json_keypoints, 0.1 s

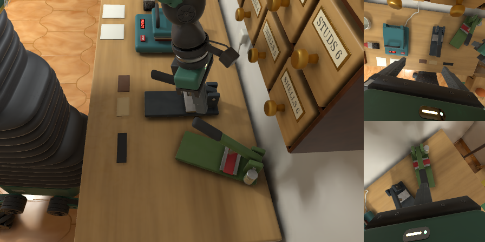R 627 -126 223, 25 -8 -97, -29 -96 0, 0. L 513 131 414, 0 0 -100, 0 -100 0, 110. Camera 550 -511 742, 5 55 -83, 100 3 8
{"right": {"points": [597.5, -117.0, 338.8, 630.0, -116.8, 222.9, 624.1, -135.9, 222.9]}, "left": {"points": [513.4, 131.2, 534.4, 513.1, 66.2, 414.4, 513.2, 196.2, 414.4]}}

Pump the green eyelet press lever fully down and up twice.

{"right": {"points": [600.3, -118.5, 320.3, 632.8, -117.9, 204.3, 626.9, -137.4, 204.4]}, "left": {"points": [513.4, 131.3, 534.3, 513.2, 66.3, 414.3, 513.3, 196.3, 414.3]}}
